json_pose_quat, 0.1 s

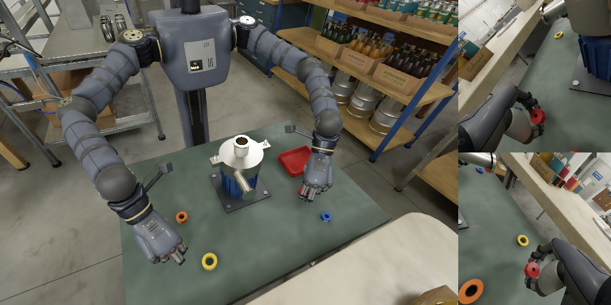R 702 -318 49, 0 0 -100, 93 38 0, 25, tips 15 25 124, 25 64 126, 6 66 125, -10 43 56, -22 42 51. L 706 100 32, 0 0 -100, -75 66 0, 24, tips 15 -26 124, 24 -66 125, 6 -64 125, -10 -42 56, -22 -42 51. Camera 939 -285 591, -63 32 -71, 44 90 1
{"right": {"position": [0.702, -0.318, 0.049], "rotation": [0.002, -0.557, -0.830, -0.002], "gripper": 0.025, "thumb": [0.015, 0.025, 0.124], "index": [0.025, 0.064, 0.126], "middle": [0.006, 0.066, 0.125], "ring": [-0.010, 0.043, 0.056], "little": [-0.022, 0.042, 0.051]}, "left": {"position": [0.706, 0.100, 0.032], "rotation": [0.000, 0.410, -0.912, 0.000], "gripper": 0.024, "thumb": [0.015, -0.026, 0.124], "index": [0.024, -0.066, 0.125], "middle": [0.006, -0.064, 0.125], "ring": [-0.010, -0.042, 0.056], "little": [-0.022, -0.042, 0.051]}}

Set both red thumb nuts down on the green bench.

{"right": {"position": [0.705, -0.321, 0.032], "rotation": [-0.001, -0.562, -0.827, 0.000], "gripper": 0.011, "thumb": [0.017, 0.043, 0.120], "index": [0.023, 0.053, 0.123], "middle": [0.006, 0.059, 0.122], "little": [-0.021, 0.041, 0.051]}, "left": {"position": [0.706, 0.100, 0.022], "rotation": [0.000, 0.412, -0.911, 0.000], "gripper": 0.009, "thumb": [0.017, -0.042, 0.120], "index": [0.023, -0.057, 0.123], "middle": [0.006, -0.057, 0.123], "little": [-0.021, -0.041, 0.052]}}
